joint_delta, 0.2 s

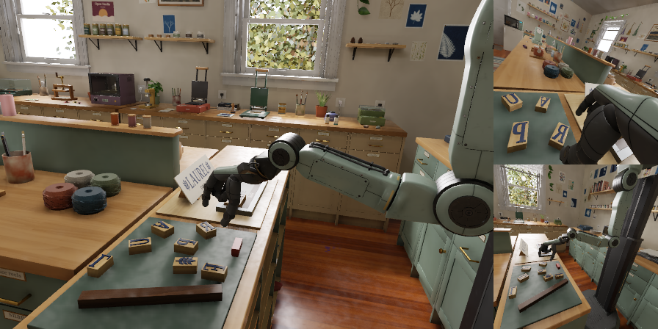R joints 15 -9 112 -7 -53 30, 560 -117 934, 32 11 -94, 76 -62 18, 48, tips 19 10 148, 20 102 150, 8 53 90, -14 48 80. Torso joints 779. Base. Camera 331 595 1305, 20 -93 -31, -97 -22 4

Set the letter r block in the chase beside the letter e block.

R498500492502504508500t500500500i500501500m500500500r500500500 B500500500
